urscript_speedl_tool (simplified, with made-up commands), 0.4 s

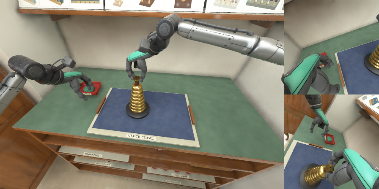R -20 265 394, 1 100 -1, -85 1 53, 24, tips 16 26 124, 24 65 126, 6 66 125, -10 40 66, -21 39 60. L -244 336 379, 29 96 0, 5 -1 -100, 59, tips 15 -10 124, 24 -84 126, 6 -84 125, -10 -40 66, -21 -39 59. Base. Camera 483, 0 68 74, 100 -1 0

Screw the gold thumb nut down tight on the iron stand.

right: speedl(in_tool([-0.001, 0.000, -0.001, 0.00, 0.00, 0.86]), a=5)
right: rq_move(242)
right: set_thumb([0.001, 0.035, -0.011])
right: set_index([-0.002, -0.019, -0.007])
right: set_middle([-0.003, -0.017, -0.006])
right: set_ring([0.000, 0.000, -0.012])
right: set_little([0.000, 0.000, -0.009])
left: speedl(in_tool([0.000, 0.000, 0.000, 0.00, 0.00, 0.00]), a=5)
left: rq_move(97)
left: set_thumb([0.000, 0.000, 0.000])
left: set_index([0.000, 0.000, 0.000])
left: set_middle([0.000, 0.000, 0.000])
left: set_ring([0.000, 0.000, 0.000])
left: set_little([0.000, 0.000, 0.000])
set_base([0.000, 0.000, 0.000])
